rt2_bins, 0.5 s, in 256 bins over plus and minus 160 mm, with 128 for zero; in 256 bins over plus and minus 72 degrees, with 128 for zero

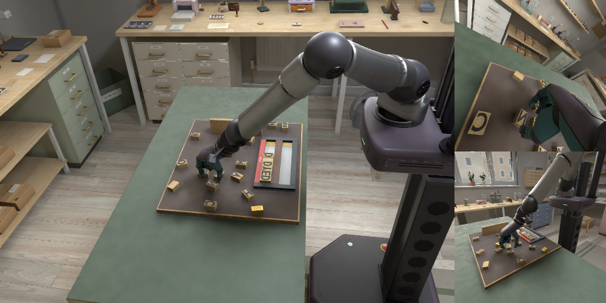R 613 106 71, 0 0 -100, 92 -40 0, 27, tips 15 18 124, 15 76 125, 7 43 74, -10 40 66, -21 39 59. Base. Camera 337 1000 901, 18 -77 -62, -98 -18 -7

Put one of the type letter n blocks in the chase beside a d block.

0 126 128 120 128 128 128 184 128 128 128 128 128 128 128 128 128 128 128 128 128 128 128 128 128 128
